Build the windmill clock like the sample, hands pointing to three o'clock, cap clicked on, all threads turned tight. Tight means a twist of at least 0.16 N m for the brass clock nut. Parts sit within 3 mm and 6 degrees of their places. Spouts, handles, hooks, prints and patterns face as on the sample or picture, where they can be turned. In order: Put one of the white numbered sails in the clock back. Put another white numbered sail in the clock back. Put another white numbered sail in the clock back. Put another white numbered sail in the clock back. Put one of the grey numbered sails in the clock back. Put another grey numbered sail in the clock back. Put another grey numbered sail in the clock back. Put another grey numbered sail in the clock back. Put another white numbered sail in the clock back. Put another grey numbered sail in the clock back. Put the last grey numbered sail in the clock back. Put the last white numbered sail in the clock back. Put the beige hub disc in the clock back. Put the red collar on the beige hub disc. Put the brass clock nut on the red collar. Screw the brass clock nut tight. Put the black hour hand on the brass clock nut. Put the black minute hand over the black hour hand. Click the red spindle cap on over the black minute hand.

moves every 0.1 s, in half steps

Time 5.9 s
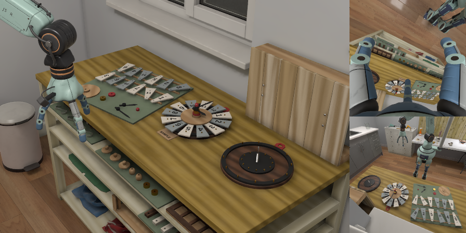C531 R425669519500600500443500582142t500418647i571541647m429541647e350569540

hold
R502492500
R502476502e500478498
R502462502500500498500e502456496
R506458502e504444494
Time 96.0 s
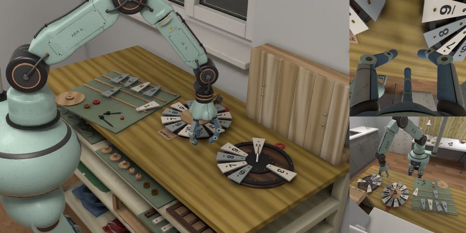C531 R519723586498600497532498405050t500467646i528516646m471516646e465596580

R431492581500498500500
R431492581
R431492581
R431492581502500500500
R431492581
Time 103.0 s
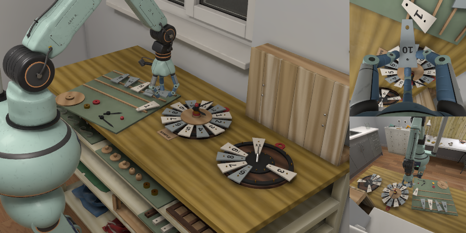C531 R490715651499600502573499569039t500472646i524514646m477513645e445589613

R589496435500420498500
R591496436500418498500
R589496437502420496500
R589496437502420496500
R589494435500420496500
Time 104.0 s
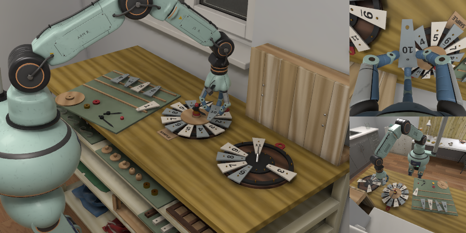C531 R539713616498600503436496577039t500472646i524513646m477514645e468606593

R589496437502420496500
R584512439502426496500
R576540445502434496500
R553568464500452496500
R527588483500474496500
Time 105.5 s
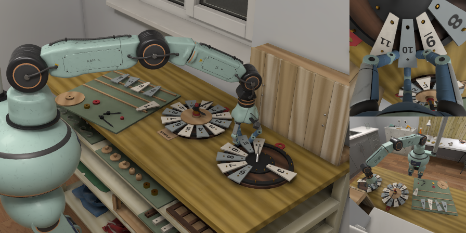C531 R560735600499600504402498522039t500472646i524513646m476513645e481641584

R500508500
R500506500
hold
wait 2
Rt500505498i494496498m505497498
Rt500501500i499500500m501500500
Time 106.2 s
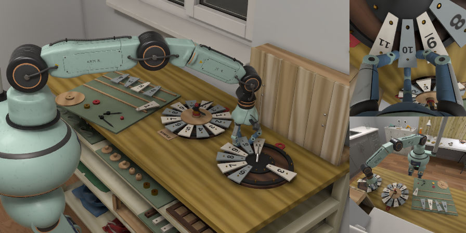C531 R560737600499600504402498522039t500472646i524513646m476513645e481642584

Rt500498500i502501500m498501500
Rt500497500i503501500m497501500
Rm498501500
hold
R500492500i501501500m499501500
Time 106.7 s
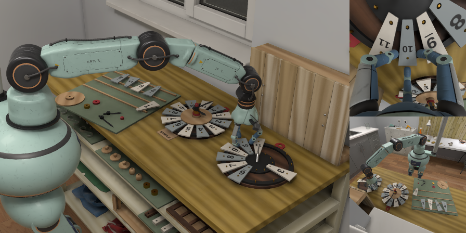C531 R560737600499600504402498522046t500468646i527515646m474514646e481642584

R500478500
R498452502t500499500i501501500m499502500
R496424506500504502500m499502501
R481416521500514502500i501501501m499502501
R462432547500528502500m499501501
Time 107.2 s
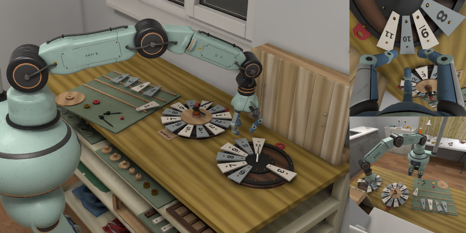C531 R558722602499600504404498526049t500467646i528516646m472516646e479629585

R445454568498540502500m499500500
R435478578498546502500t500499501
R433492579500548502500
R433496581500550502500
R433498581500550504500
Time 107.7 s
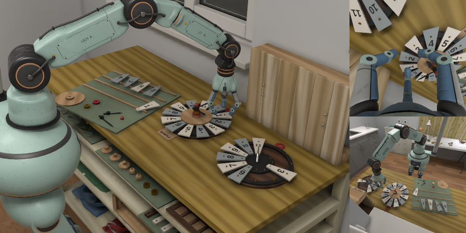C531 R541716623500600503423498564051t500466647i529516647m471516646e469611596

R433498581500550504500
R433496581500550502500
R431496583498550502500
R431496581498550502500
R431498581500552502500
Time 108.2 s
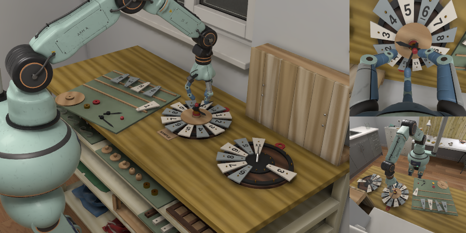C531 R525715643500600502456498590051t500466647i529516647m471516646e460604608

R433498581500552502500
R431498581500550502500
R431496581500550502500
R433496581500550502500
R433496583500552502500
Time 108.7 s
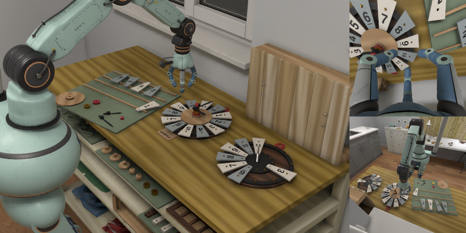C531 R504714667500600501508499600051t500466647i529516647m471516646e450602620

R431498583500552502500
R431498581500550502500
R433498581500550502500
R433496581500550500500
R431498581500550500500
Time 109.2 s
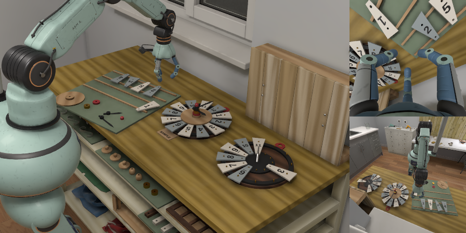C531 R486713690500600501553500585051t500466647i529516647m471516646e441605631

R431498581500552500500
R431498581500552502500
R433496581500550502500
R431496581500550500500
R431498579500550500500
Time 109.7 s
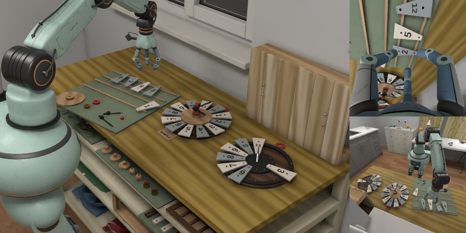C531 R467712712500600500586500551051t500466647i529516647m471516646e431613643

R431500581500550500500
R437516576500548500500
R447544566502540500500
R462570547502528500500
R481588523502514500500
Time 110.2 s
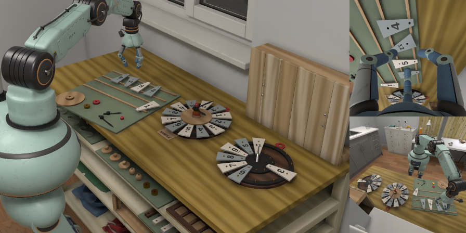C531 R452718730500600499599500516051t500466647i529516647m471516646e422634653

R494582508
R500560500
R502532500
R502512500500500500500
hold
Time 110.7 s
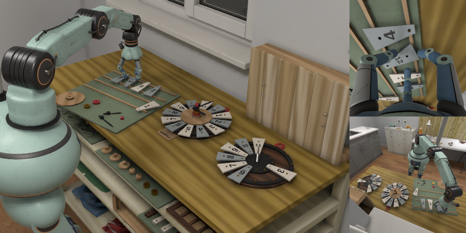C531 R451734732500600500599500512051t500466647i529516647m471516646e422645654

hold
hold
R498512500
R498522500
R498522502
